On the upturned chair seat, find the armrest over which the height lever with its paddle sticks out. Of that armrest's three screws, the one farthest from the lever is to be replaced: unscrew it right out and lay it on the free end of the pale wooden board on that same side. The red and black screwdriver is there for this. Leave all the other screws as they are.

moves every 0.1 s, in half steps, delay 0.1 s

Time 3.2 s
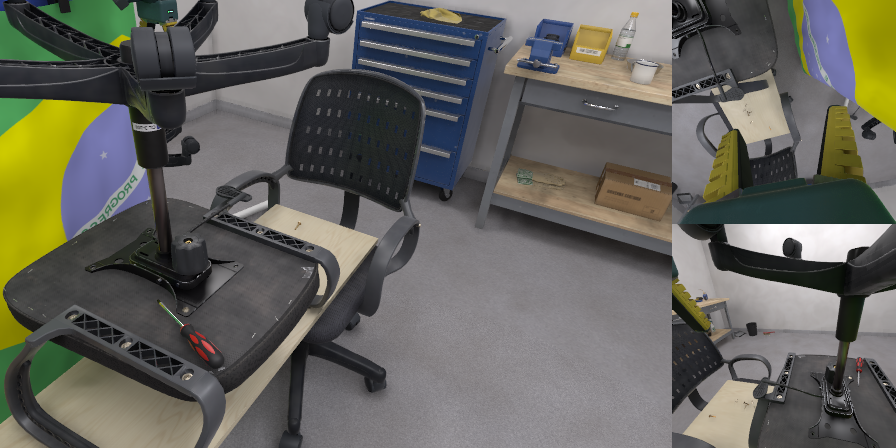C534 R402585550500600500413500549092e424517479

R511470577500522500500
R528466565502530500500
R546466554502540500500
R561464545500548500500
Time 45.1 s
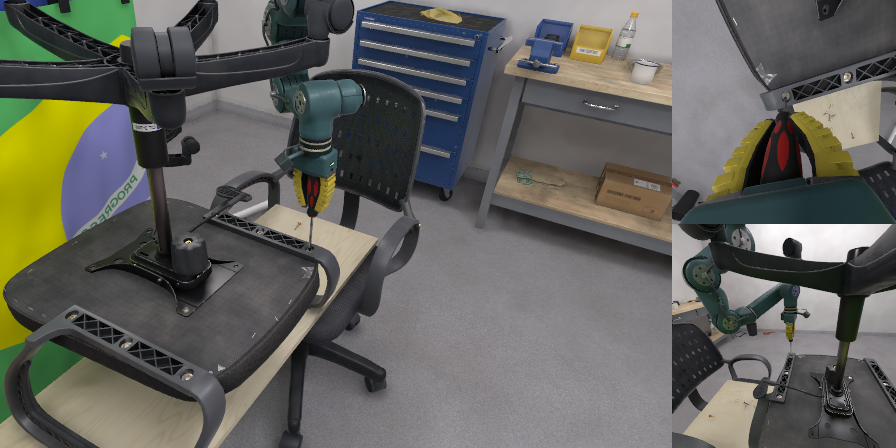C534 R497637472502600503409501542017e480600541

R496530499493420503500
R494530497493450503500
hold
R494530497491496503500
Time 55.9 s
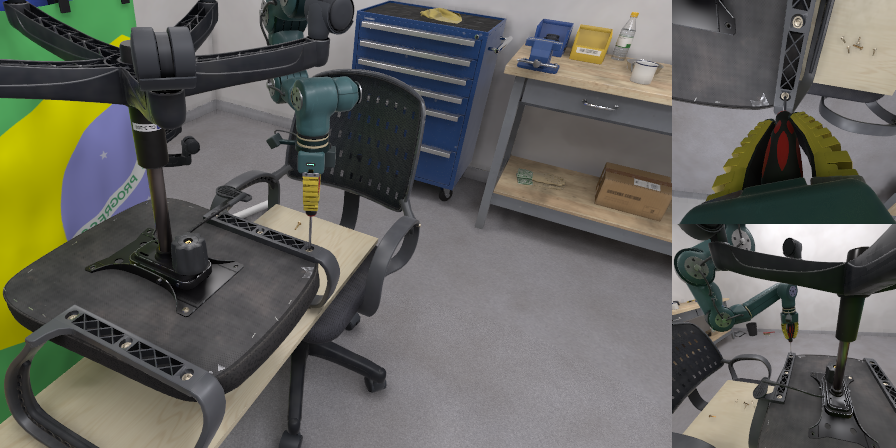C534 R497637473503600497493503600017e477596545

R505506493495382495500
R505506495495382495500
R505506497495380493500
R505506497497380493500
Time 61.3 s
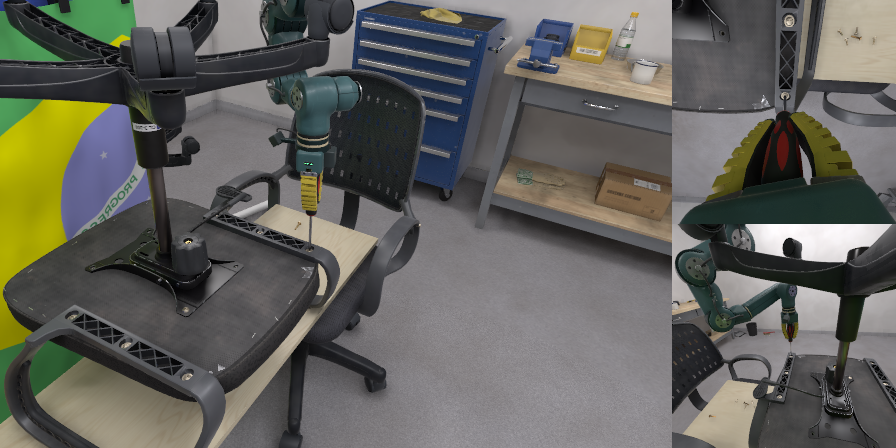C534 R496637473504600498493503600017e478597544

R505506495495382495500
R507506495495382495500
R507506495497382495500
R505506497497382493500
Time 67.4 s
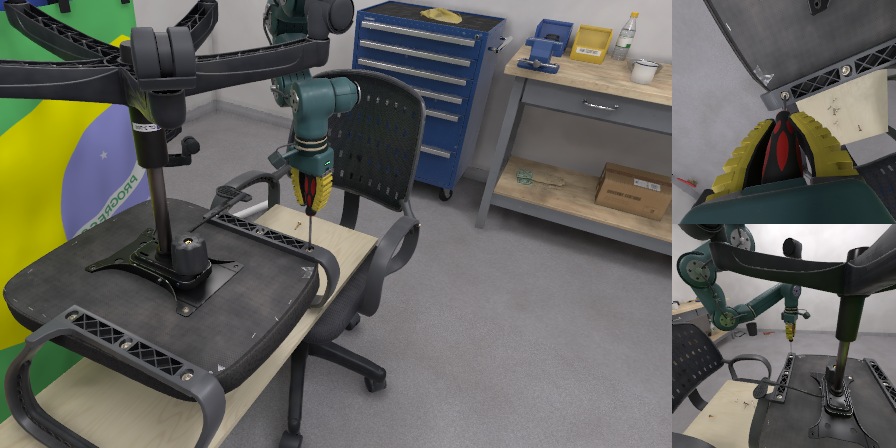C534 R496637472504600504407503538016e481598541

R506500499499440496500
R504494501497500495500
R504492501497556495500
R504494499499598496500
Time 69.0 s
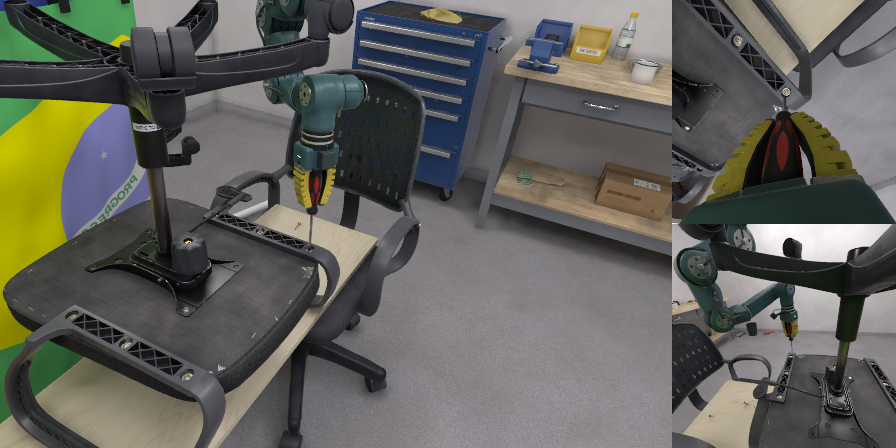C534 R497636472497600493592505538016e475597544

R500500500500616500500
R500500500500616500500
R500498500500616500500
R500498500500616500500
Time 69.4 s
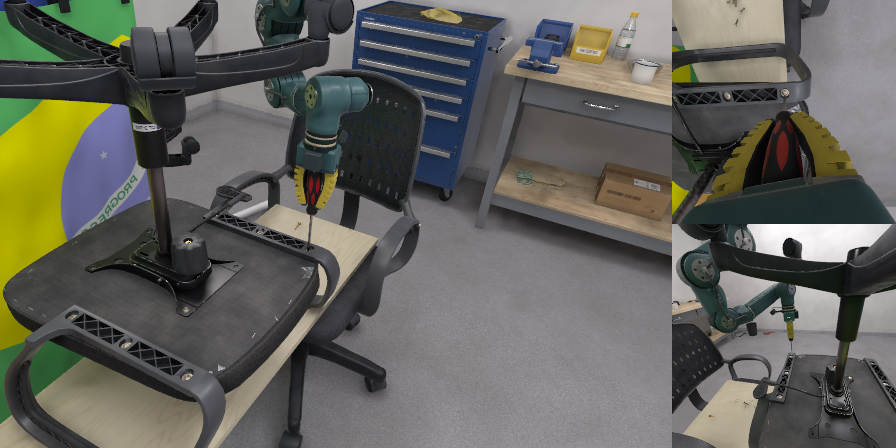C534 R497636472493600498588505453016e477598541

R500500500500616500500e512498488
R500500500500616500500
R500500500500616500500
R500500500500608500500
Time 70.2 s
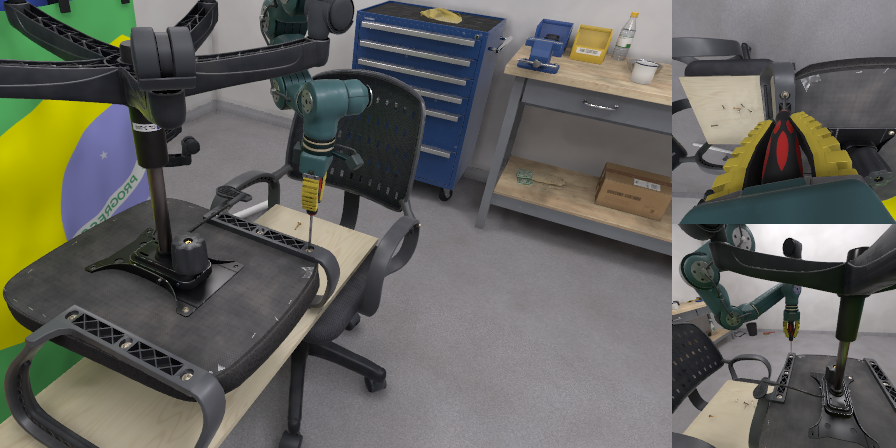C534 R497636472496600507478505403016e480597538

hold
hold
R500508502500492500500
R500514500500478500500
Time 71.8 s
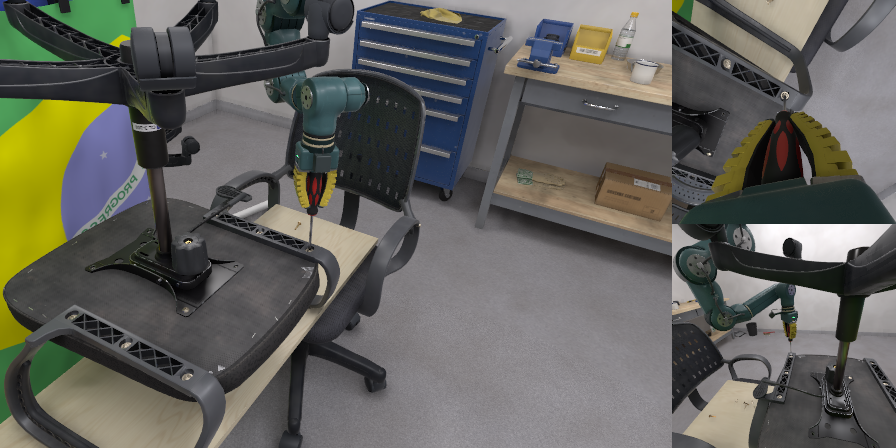C534 R497637473498600496586504551016e476595545

R501508492494382499500
R501508492492382499500
R501508492492382497500
R503508492495382495500
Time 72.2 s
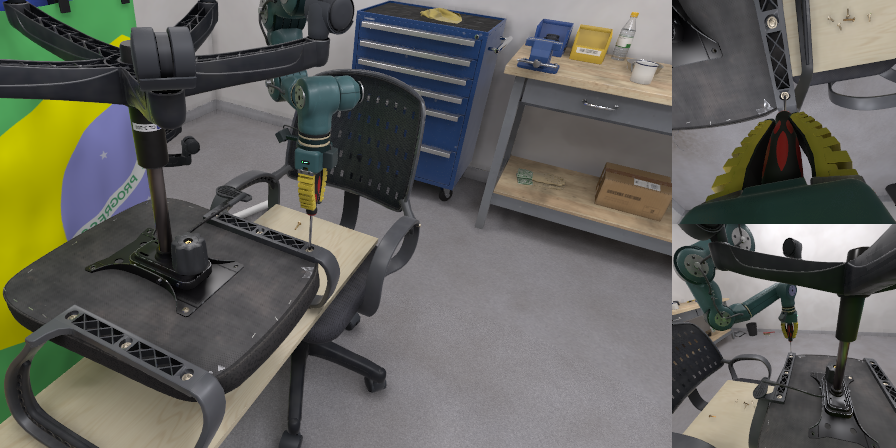C534 R497637473503600497515503599016e478595545

R505508493494382497500
R505508495495382495500
R505508495495382493500
R505508497497382493500
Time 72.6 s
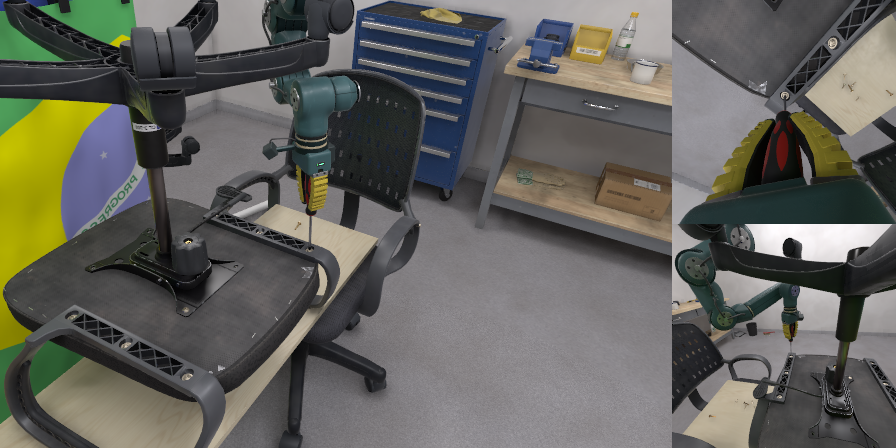C534 R496637472505600501441502581016e480596543

R507508497497382495500
R506506499497392495500
R504500499497440493500e503512494
R504494499499500496500
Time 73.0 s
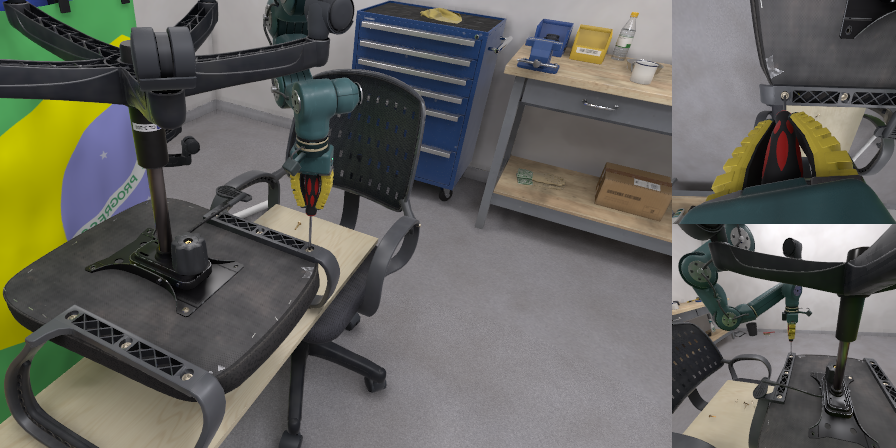C534 R497637472503600506400503503016e481598540

R506492499499556496500
R504494499499596496500
R500500500498614498500
R500500500500616500500
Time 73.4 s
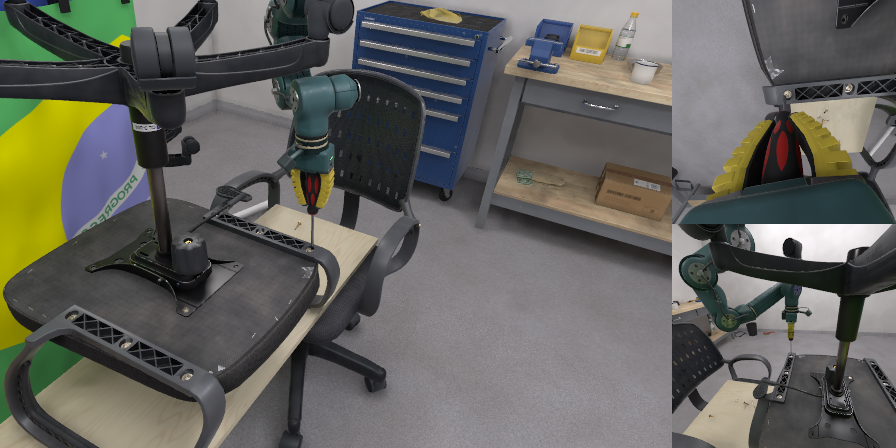C534 R497636472507600502414505551016e480598543

R500500500500616500500
R500500498500616500500
R500500500500616500500
R500498500500616500500
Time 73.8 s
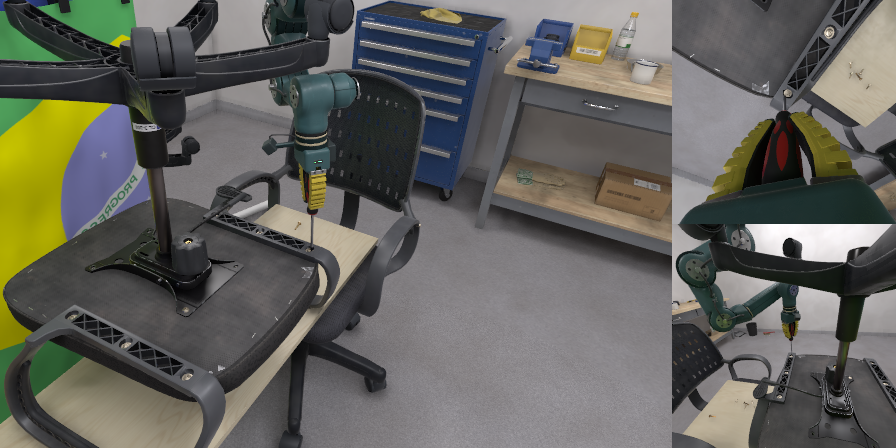C534 R497636472506600496485505599016e478597546

R500500500500616500500
R500500500500616500500
R500500500500616500500
R500500500500616498500
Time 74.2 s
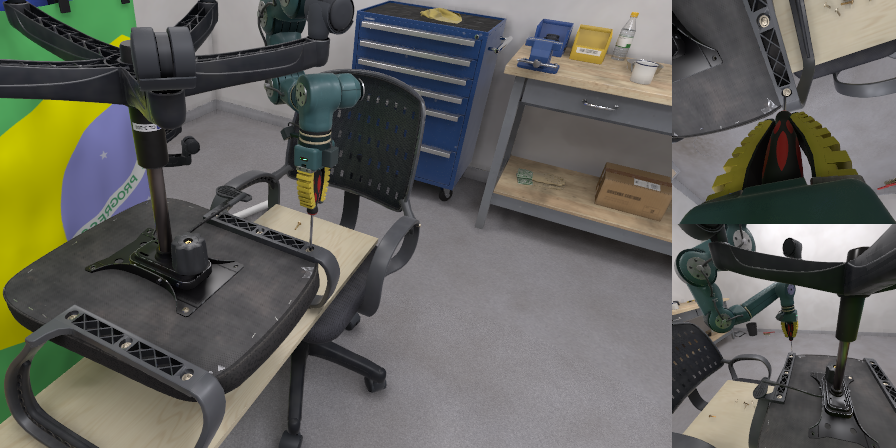C534 R497636472500600492567506574016e475597545

R500500500500616498500
R500500500500616500500
R500500500502616500500
R500498498500616500500
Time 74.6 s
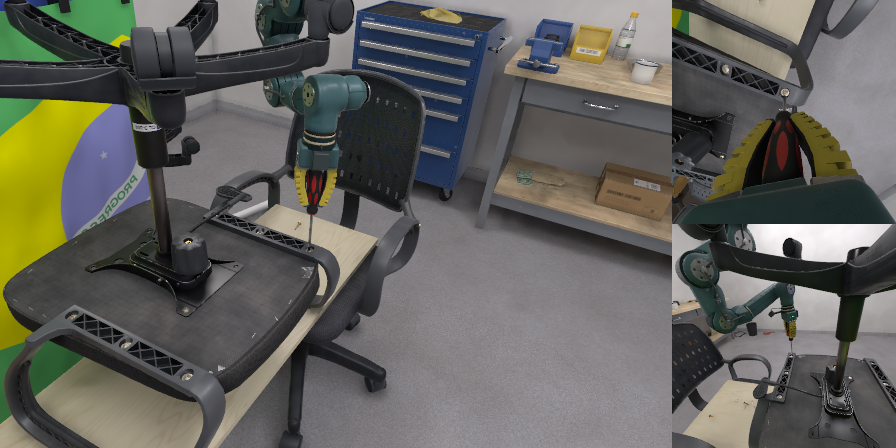C534 R497636472495600494600505506016e475598543

R500500500500616500500
R500500500500616500500
R500500500500616500500
R500498500500616500500
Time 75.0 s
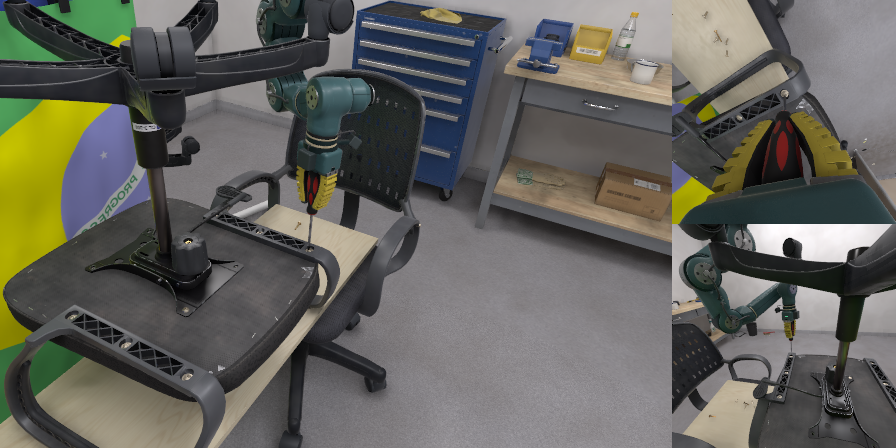C534 R497636472493600501559505419016e479599539

R500500502500616500500
R500500500500608500500
R500500500500566500500e504486503
R500498500498524500500
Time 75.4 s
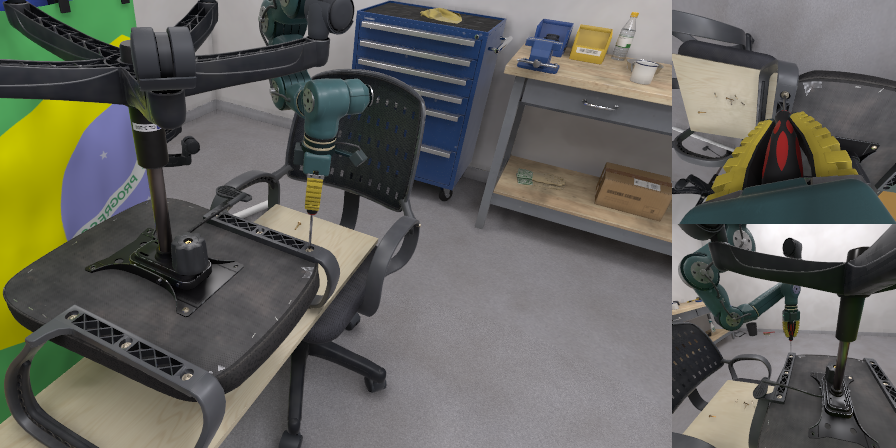C534 R497636472496600507482506402016e480596538

hold
R500500500
R500500500500498500500
R500508500500492500500
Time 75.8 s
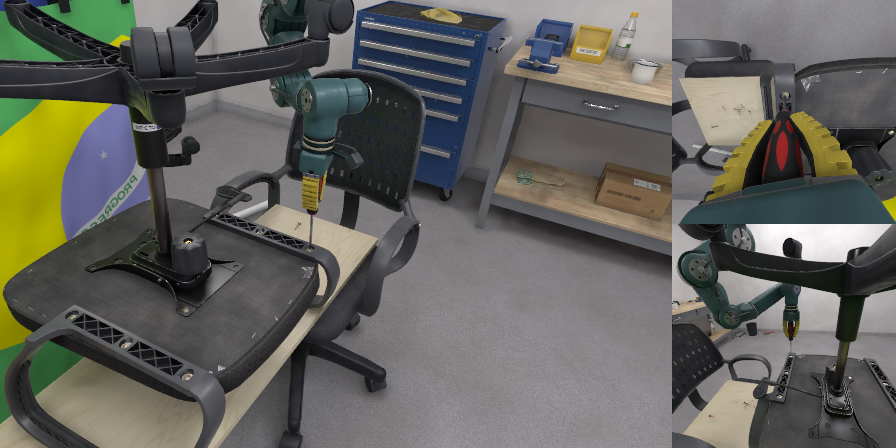C534 R497636472496600506478505403016e480596539

R500514500500478502500
R500512500500440502500
R498512500500404500500
R496510501500386500500
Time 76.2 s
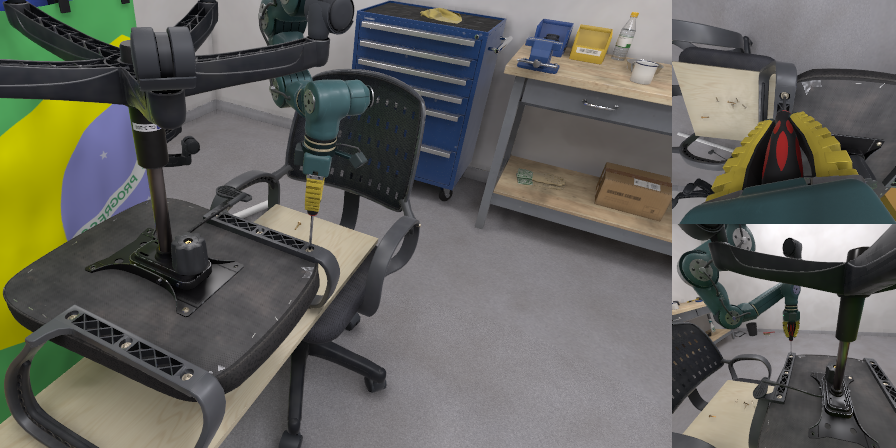C534 R497636472494600505500505400016e479596538

R498508500498382500500
R496508499498382500500
R496508497498382502500
R496508497496382501500
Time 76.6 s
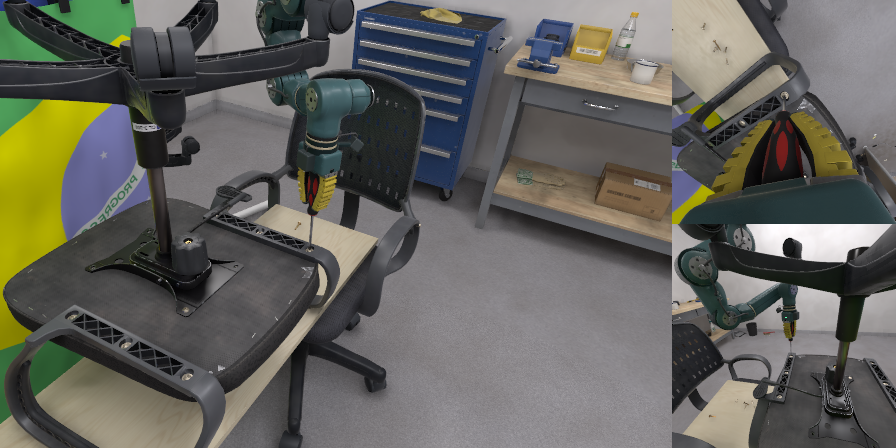C534 R497636472494600500583505445016e477595542

R497508495496382501500
R497508495496382501500
R499508494494382501500
R499508494494382501500
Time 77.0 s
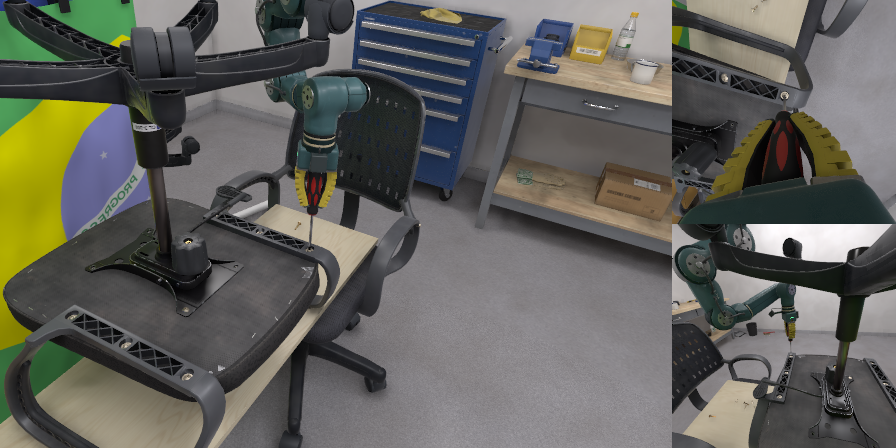C534 R497636473497600496595504530016e475594545

R499508492494382499500
R499508492494382499500
R501508492492382497500
R503508494492382497500
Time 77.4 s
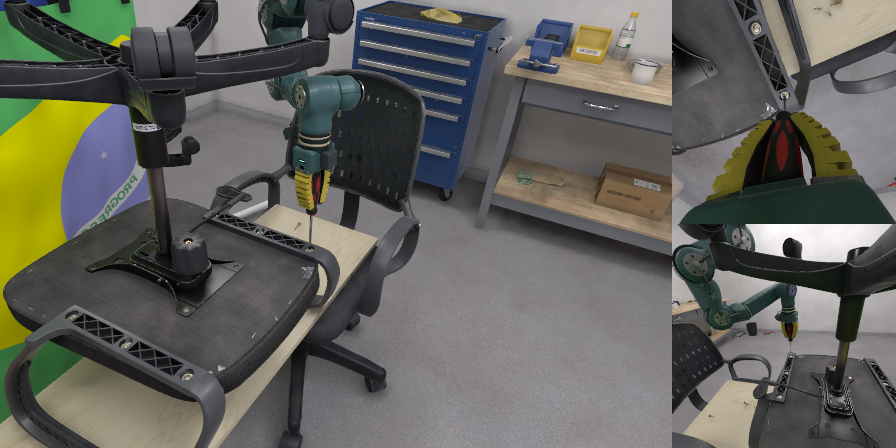C534 R497637473502600497537502593016e477594545

R505508493492382497500
R505508493494382497500
R505508495495382495500
R505508495495380493500
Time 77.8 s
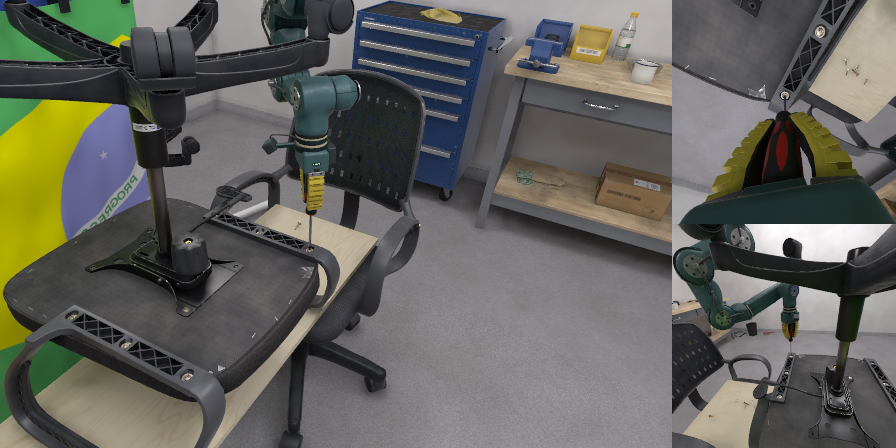C534 R496636472505600501451502587016e480596543

R505508497497380493500
R507508497497382495500
R506506499497392495500
R504500499499440494500
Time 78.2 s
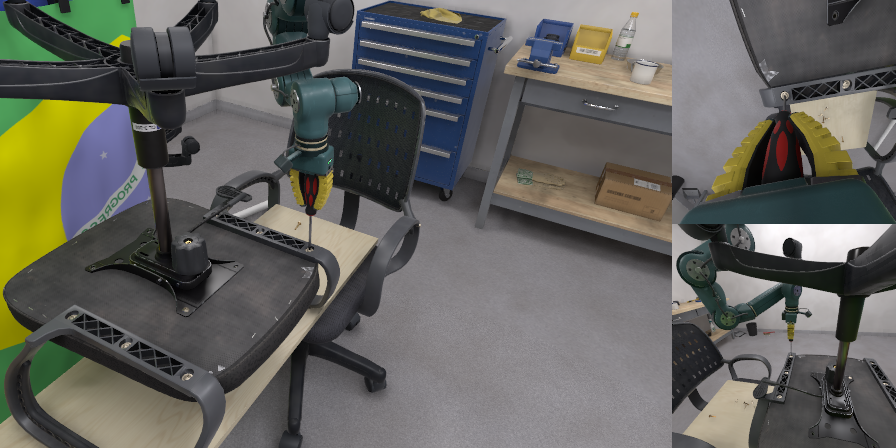C534 R497636472503600505402502517016e481597540

R504494499499500494500e504506499
R504492499499556496500
R504494499499596496500
R504498499498614498500
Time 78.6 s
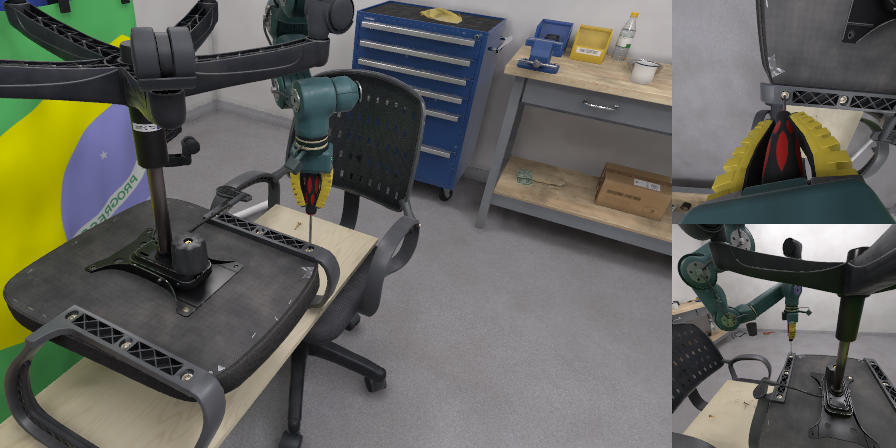C534 R497636472504600505402503521016e481598541

R500500500500616500500
R500498498500616500500
R500500500500616500500
R500500500500616500500
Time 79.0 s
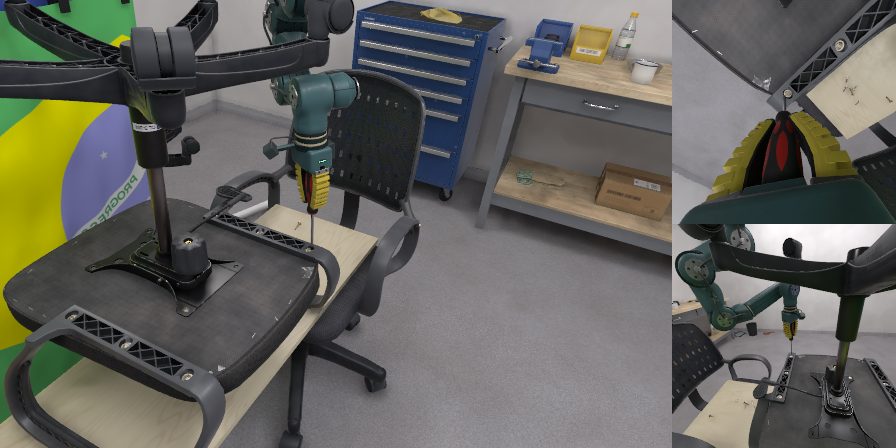C534 R497635472507600498464505593016e479596545

R500500500500616500500
R500500500500616500500
R500500500500616500500
R500500500500616500500
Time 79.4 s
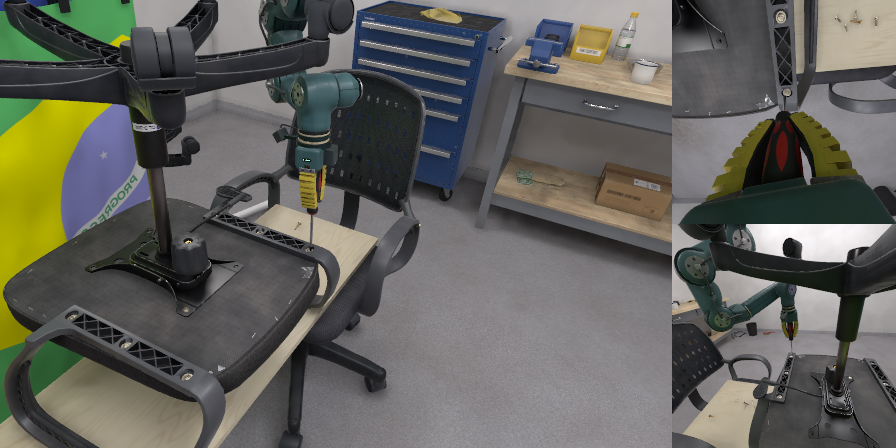C534 R497635472503600493539505592016e476596546

R500500500500616500500
R500500500500616500500
R500500500500616500500
R500500500500616500500
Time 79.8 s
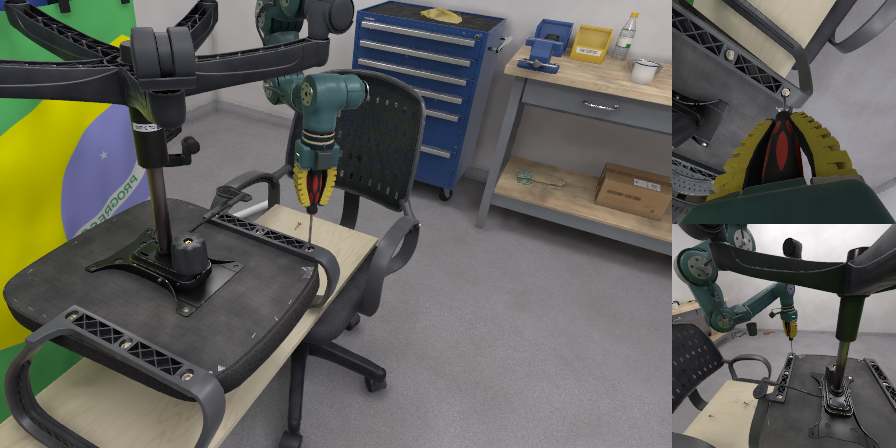C534 R497635472496600494598505517016e475597543

R500500500500616500500
R500498500500616500500
R500498500500616500500
R500500500500616500500e512498490
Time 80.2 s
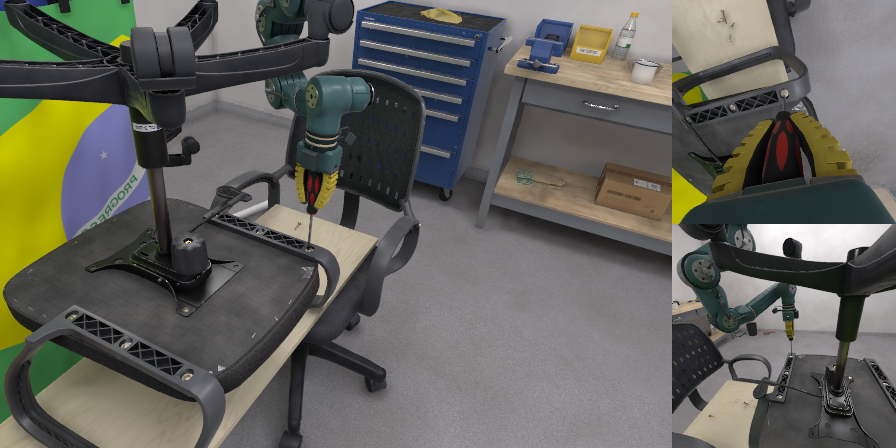C534 R497635472493600499575505434016e478599540

R500500500500616500500
R500500500498616500500
R500500500498608500500
R500500500500568500500
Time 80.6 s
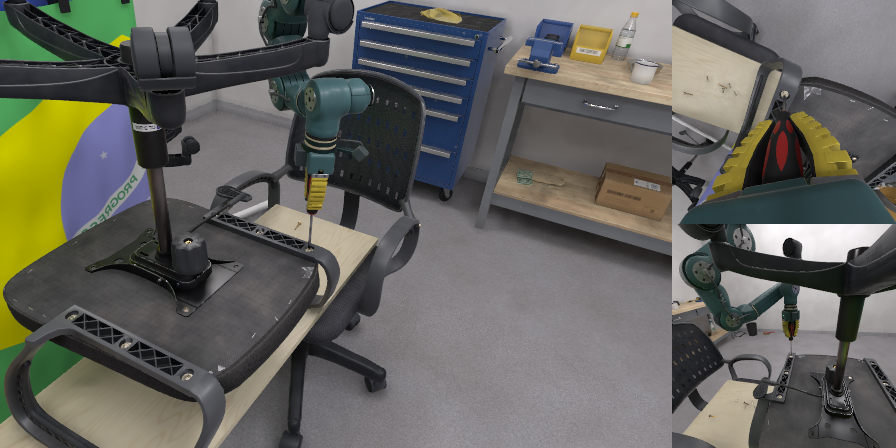C534 R497635472494600504508505400016e479598538

hold
R500498500500504500500
hold
hold
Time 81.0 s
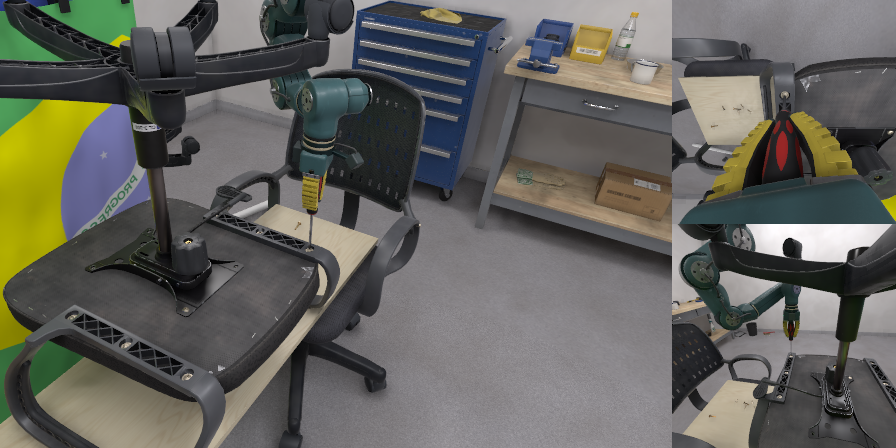C534 R497635472496600506477505403016e480597538

R500508500500492500500
R500514500500478500500
R500510500500440500500
R500508500500402500500
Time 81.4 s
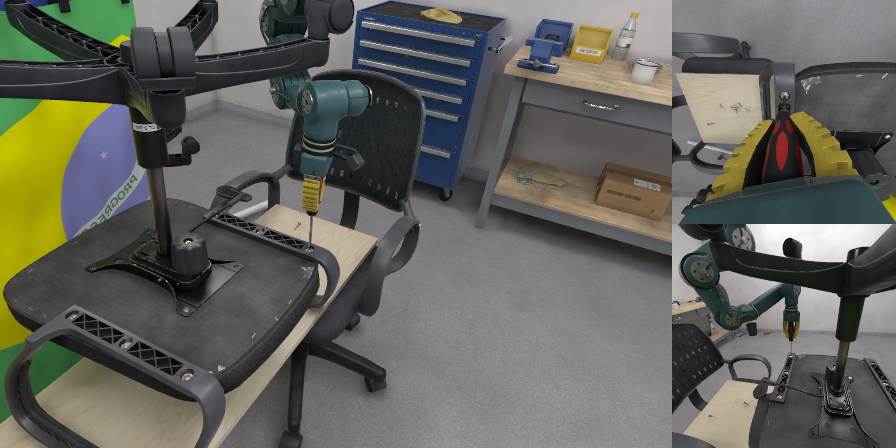C534 R497636472495600505491505401016e480597538

R498508502500386500500
R498508500500382502500
R498508500498382502500e486504514
R496508499498382502500
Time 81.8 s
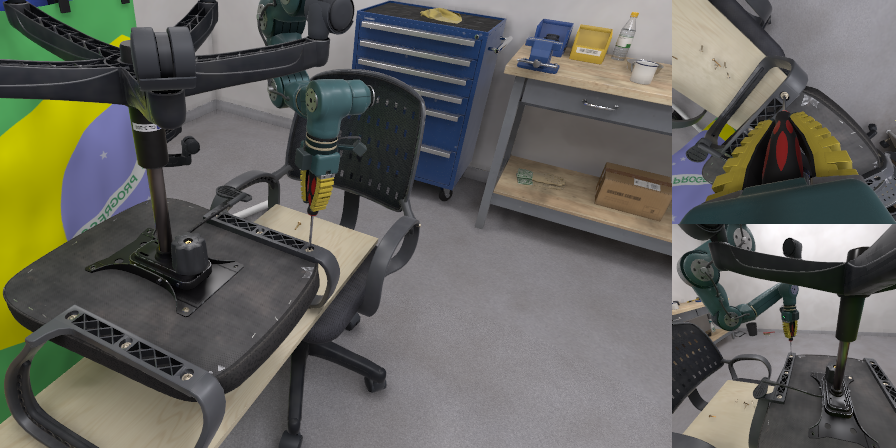C534 R498636472493600501569505428016e477597540

R496508497496382501500
R497508495496382501500
R497508493496382501500
R497508493494382501500
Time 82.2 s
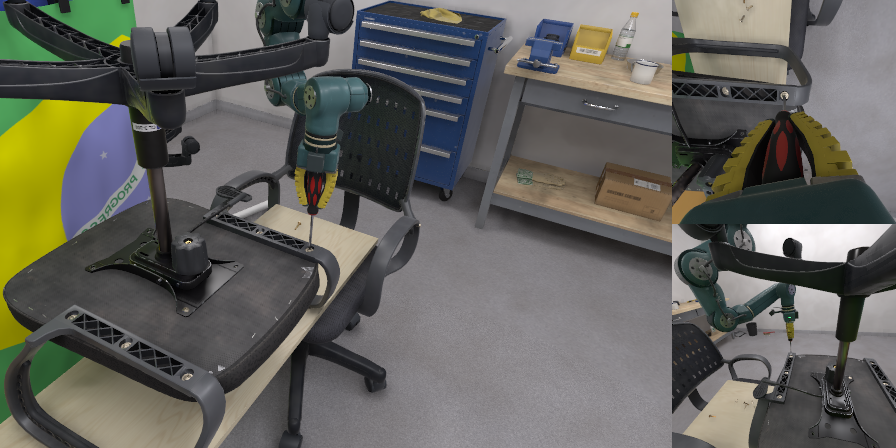C534 R497636473496600497600504508016e476597543

R499508494494382501500
R499508494492382499500
R499508492492382499500
R501508492492382499500
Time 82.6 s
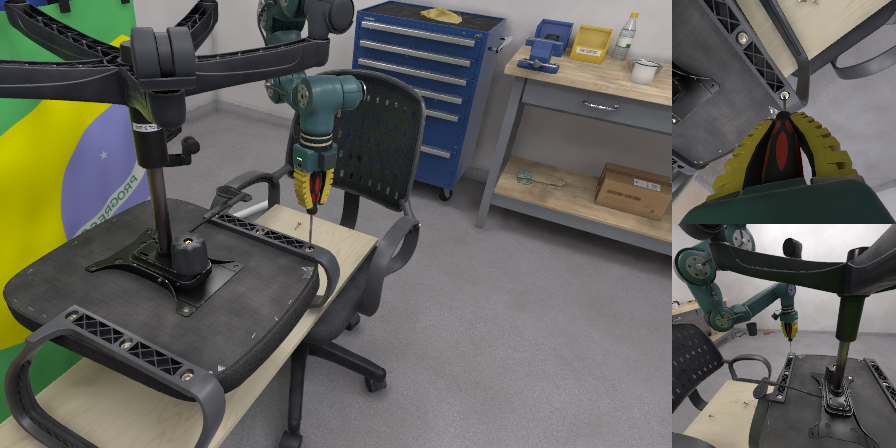C534 R497636473501600496565503576016e476596545

R504508490494382499500
R503508492494382497500
R505508493495382495500
R505508495495382495500
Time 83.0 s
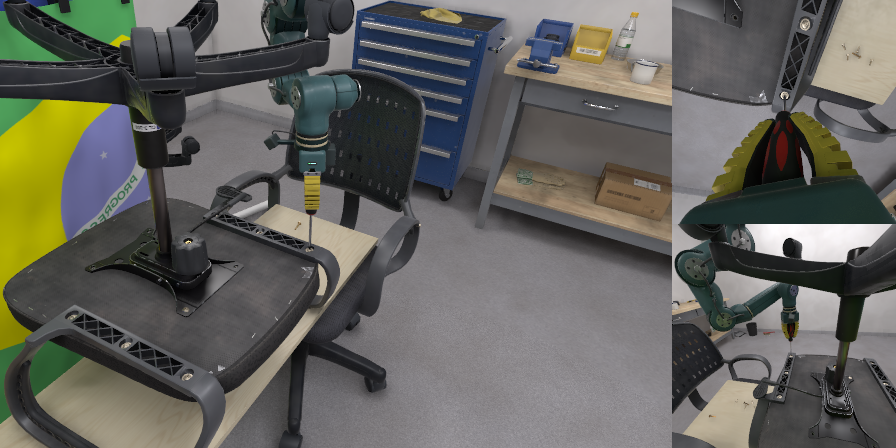C534 R496636473505600500471502596016e479597543

R505508495495380493500
R505508497495382493500
R507508497497382493500
R507506497499390496500
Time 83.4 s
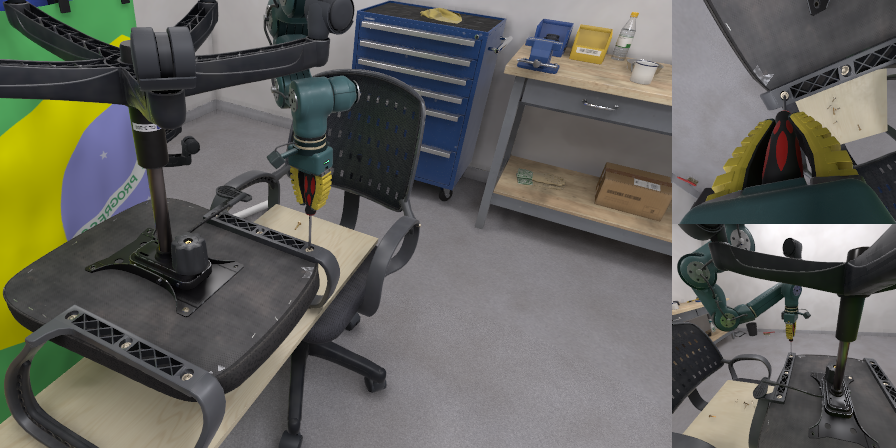C534 R496636472505600504408503538016e481598540

R506500499499440496500
R504494501497500493500e499492508
R504492501497556495500e498488514
R506494499499598496500e497490516
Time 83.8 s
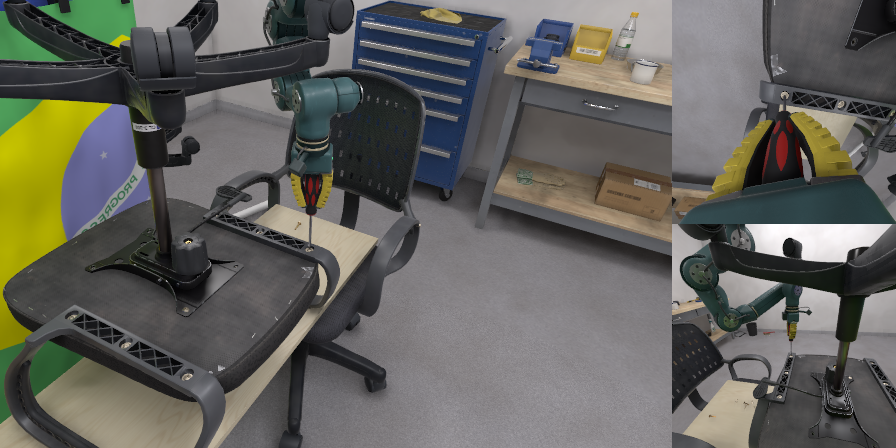C534 R497635472505600505401504512016e481597541

R500500500500614498500
R498500498500616500500e494506513
R500500498500616500500
R500498500500614500500
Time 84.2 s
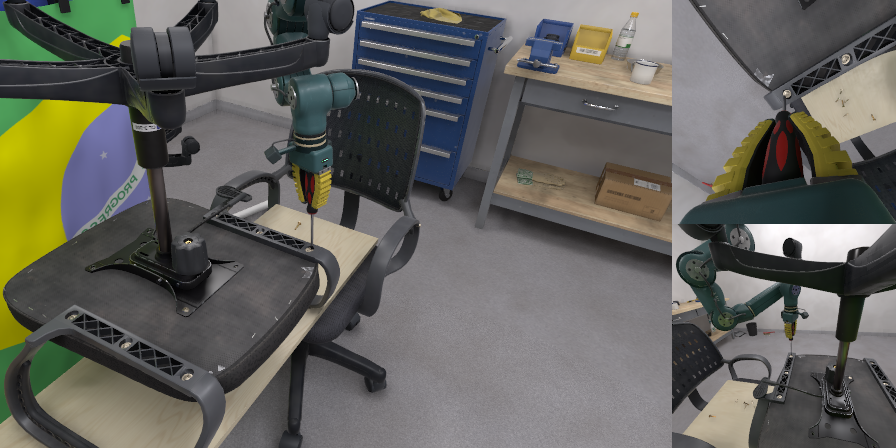C534 R497636472507600499444505583016e480598544

R500498500500614500500
R500500500500616500500
R500500500500616500500
R500500500500616500500
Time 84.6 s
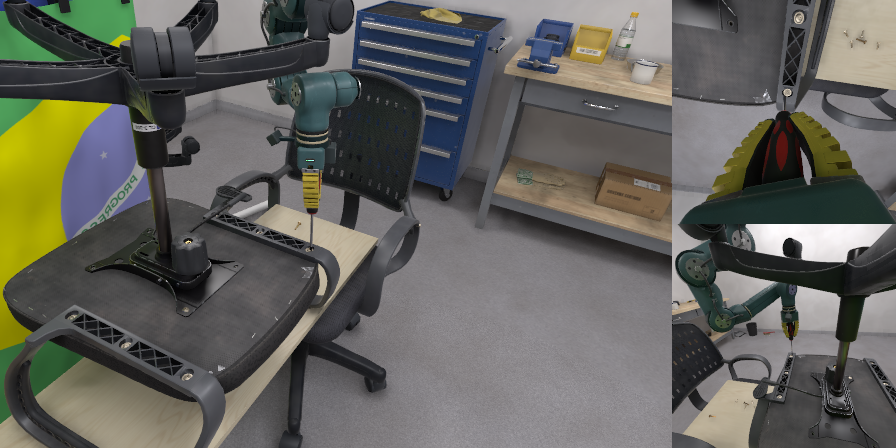C534 R497635472504600494528505596016e476597546

R500500500500616500500
R500500500500616500500
R500500500500616498500
R500500500500618498500
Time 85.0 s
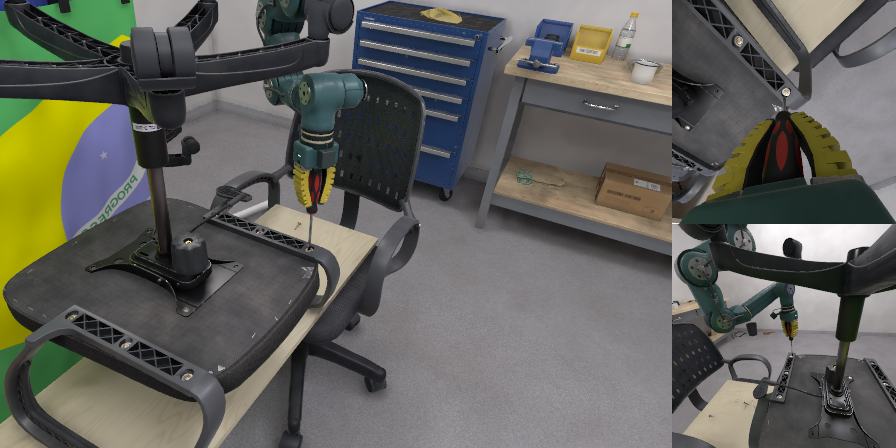C534 R497635472498600492587506549016e475597545

R500500500500618500500
R500500500500616500500
R500500500500616500500
R500500500500616500500e513498486
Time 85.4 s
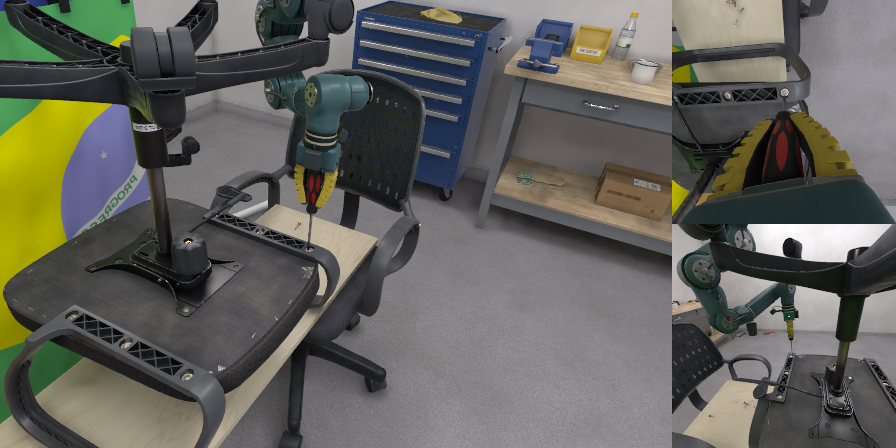C534 R497635472493600496593505462016e476599541

R500498498500616500500
R500500500500616500500
R502500500500616500500
R500498502500608500500
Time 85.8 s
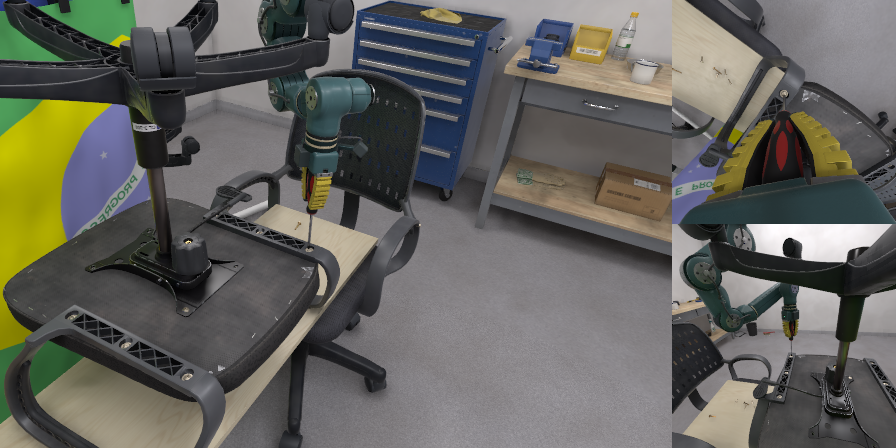C534 R497635472493600503529505404016e479598538

R500498500500566500500
R500500500500522500500
R500500500
R500500500500500500500
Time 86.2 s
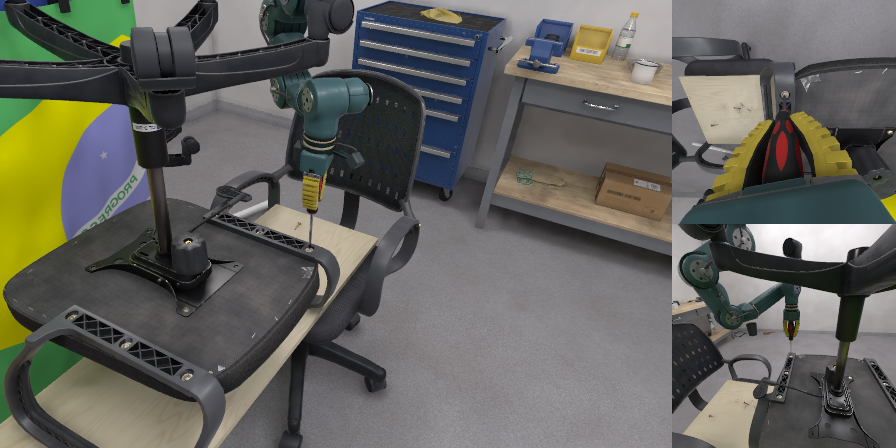C534 R497635472496600506478505403016e480596538

R500500500
R500508500500492500500
R500514500500478500500
R500512500498442500500
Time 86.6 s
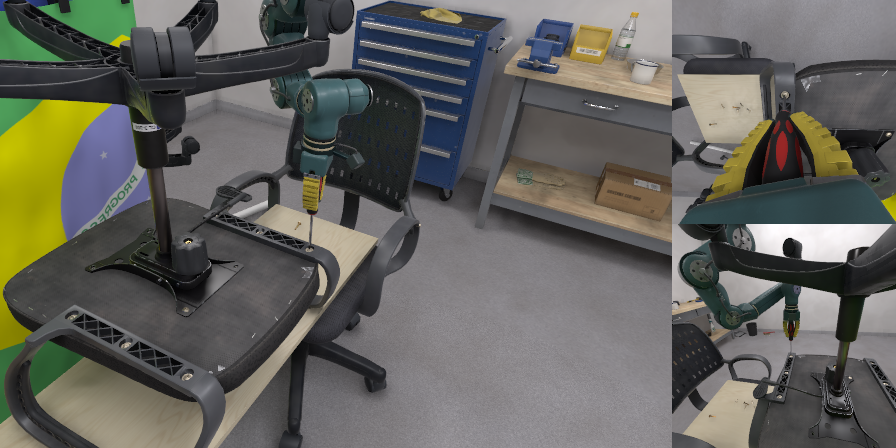C534 R497636472495600506485506401016e480597538

R498512502498402500500
R498508502498386500500
R498508500500384502500
R498508500498382502500
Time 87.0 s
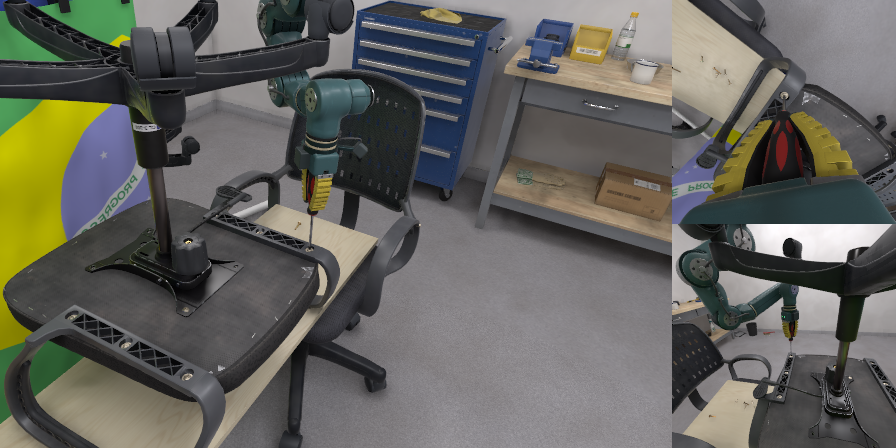C534 R497636472493600501560505420016e478596540

R496508497498382502500
R496508497498382502500
R497508495496382501500
R497508495494382501500
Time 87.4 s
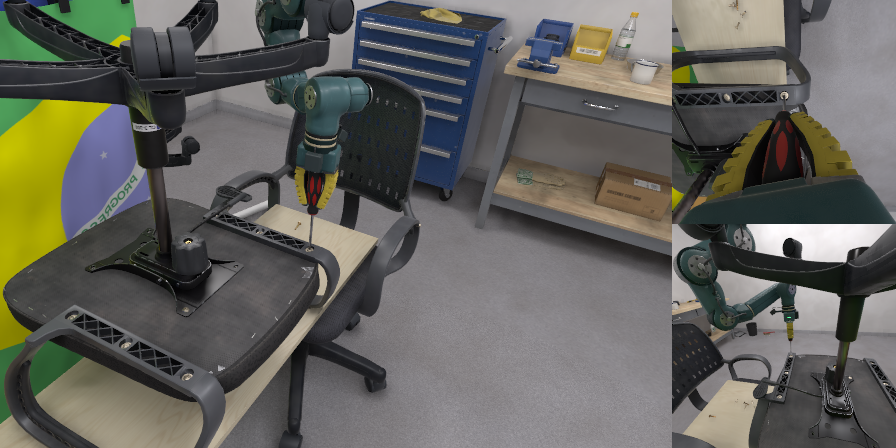C534 R497636473496600497600504497015e476595543

R497508493494382501500
R499508492494382501500
R499508492494382499500
R501508492492382499500
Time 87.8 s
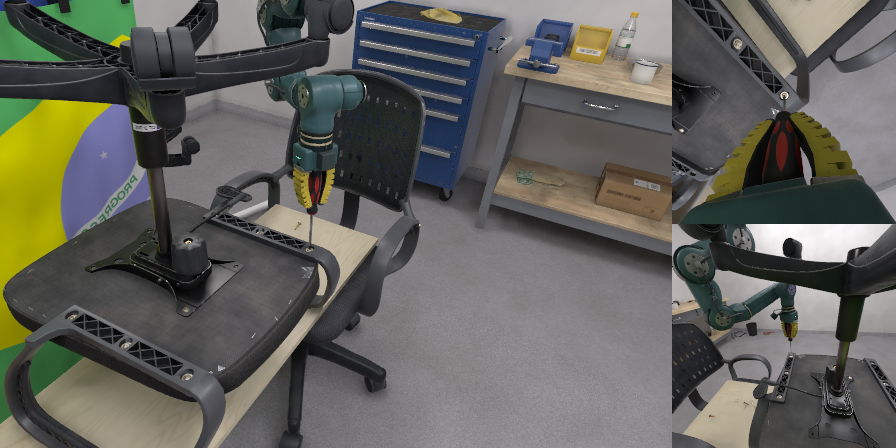C534 R497636473501600496565502576015e476595545

R501508492492382497500
R503508492492382497500
R505508493492382497500
R505508493493382495500
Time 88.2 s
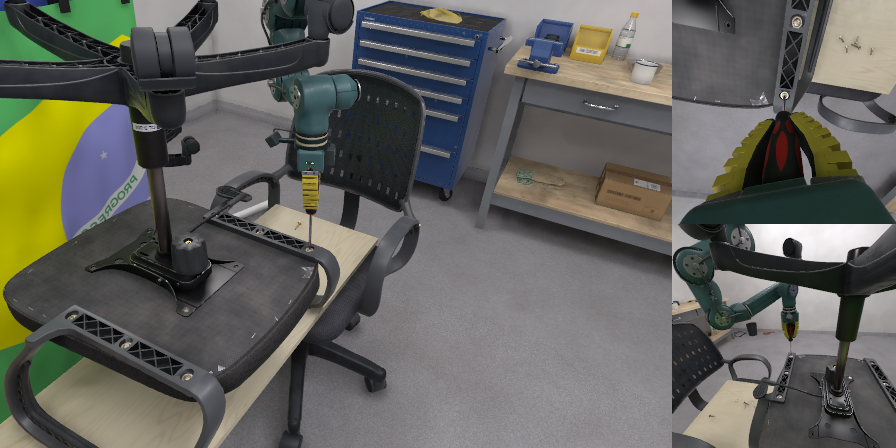C534 R496636473505600498493502600015e478595545

R505508495495382495500
R507508495495382495500
R507508497497382493500
R505508497499382494500
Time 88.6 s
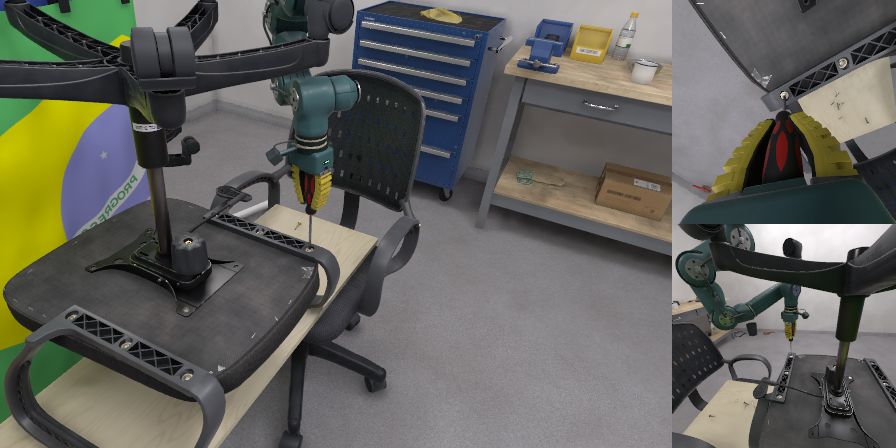C534 R496636472505600504412502548016e481597541

R506506499499392494500
R506500499499440494500
R504494501499500496500
R504492501499556496500
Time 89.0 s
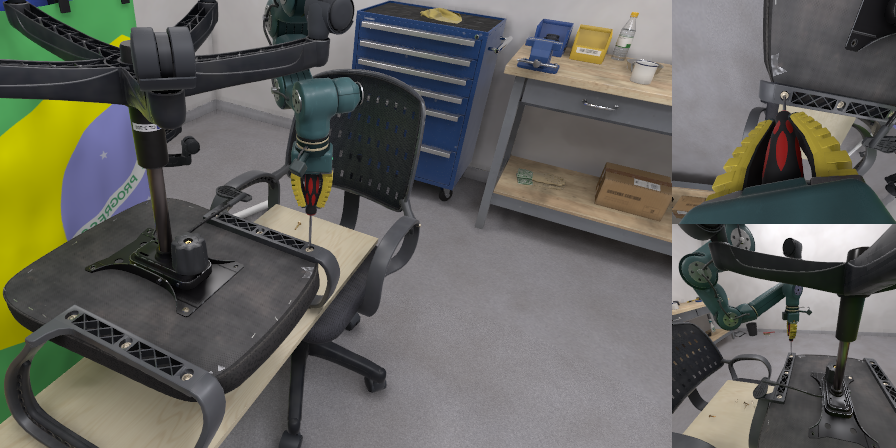C534 R496636472503600506400503506015e481597540

R504496499499598496500
R502498498498614498500e495502515
R500498500500616500500
R500498500500616500500
